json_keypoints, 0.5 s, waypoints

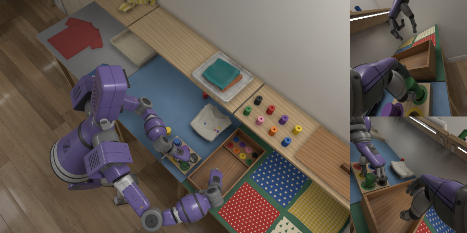R 530 -373 901, 8 11 -99, 57 81 14, 52, tips 15 13 125, 24 80 125, 6 81 125, -10 41 66. L 443 -213 805, 15 -11 -98, -83 52 -19, 35, tips 15 -20 124, 24 -70 125, 7 -70 125, -10 -43 56. Base. Camera 200 -678 2353, 17 44 -88, 94 -34 1
{"right": {"points": [520.2, -386.6, 1019.6, 509.5, -402.6, 895.8, 550.3, -343.8, 905.8], "thumb": [15.3, 13.0, 124.5], "index": [23.9, 80.0, 125.3], "middle": [6.4, 80.5, 125.5], "ring": [-10.0, 40.8, 65.8]}, "left": {"points": [424.9, -200.0, 922.5, 420.4, -199.2, 799.6, 465.8, -227.7, 809.8], "thumb": [15.3, -20.2, 124.3], "index": [23.8, -69.7, 125.3], "middle": [6.8, -69.8, 125.0], "ring": [-10.0, -43.4, 55.6]}, "base": [0.0, 0.0, 0.000]}

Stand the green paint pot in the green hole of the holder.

{"right": {"points": [520.2, -386.5, 1019.6, 509.6, -402.5, 895.8, 550.4, -343.8, 905.7], "thumb": [15.1, 13.1, 124.5], "index": [23.9, 80.2, 125.3], "middle": [6.4, 80.6, 125.5], "ring": [-10.0, 40.8, 65.9]}, "left": {"points": [426.2, -198.5, 906.8, 427.8, -201.5, 785.2, 461.0, -222.3, 792.7], "thumb": [16.5, -33.1, 122.1], "index": [23.0, -63.5, 124.5], "middle": [6.1, -65.2, 124.2], "ring": [-10.0, -43.5, 55.6]}, "base": [0.0, -0.1, 0.000]}
